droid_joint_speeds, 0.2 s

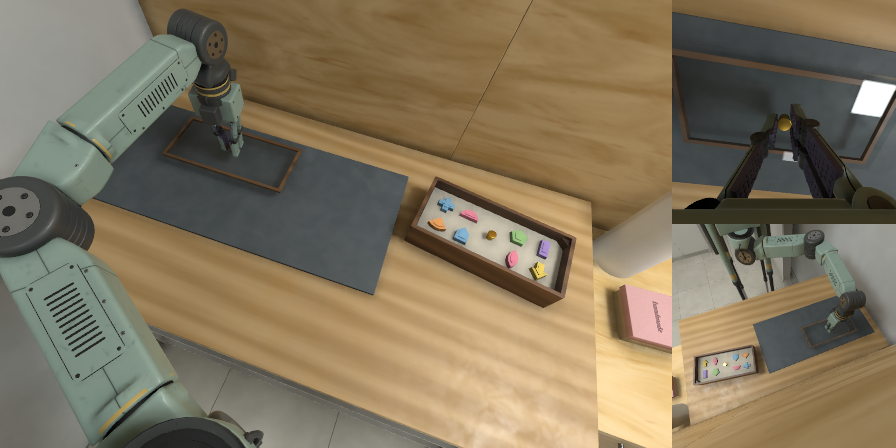R joints -66 100 88 75 81 94 -17, 761 290 66, 0 0 -100, 15 -99 0, 16. Torso joints 617. Base. Camera 321 -78 660, 48 12 -87, 33 -94 5

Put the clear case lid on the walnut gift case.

[0.06, 0.14, -0.10, 0.28, -0.14, 0.08, -0.35, 1.00, 0.001, 0.000, 0.000, 0.00]
